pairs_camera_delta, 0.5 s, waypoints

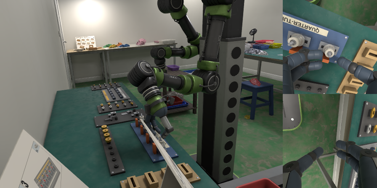R 76 -28 1356, -37 93 8, -81 -28 -52, 26, tips 0 -22 145, 12 21 147, -12 21 147. L 67 152 756, 15 95 28, 52 16 -84, 26, tips 0 22 130, 12 -21 130, -12 -21 130. Base. Camera 450, -6 -95 -31

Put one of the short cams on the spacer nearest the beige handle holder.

R: position x=-8 y=-123 z=-41 grip=-1 index index_x=+0 index_y=+0 index_z=+0 middle middle_x=+0 middle_y=+0 middle_z=+0 | L: position x=-9 y=-146 z=-49 grip=+1 thumb thumb_x=+0 thumb_y=+0 thumb_z=+0 index index_x=+0 index_y=+0 index_z=+0 middle middle_x=+0 middle_y=+0 middle_z=+0 | base forward=+0 left=+0 turn_left=+0.0
